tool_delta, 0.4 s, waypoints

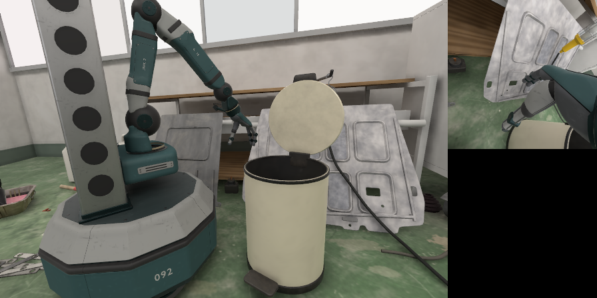R 66 194 919, -13 99 -6, 90 14 42, 96, tips 15 -10 124, 21 104 125, 4 105 126. Camera 555, -1 23 97, 100 6 0

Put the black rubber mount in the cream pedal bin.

R647549523497502473500t500500500i500500501m500500500
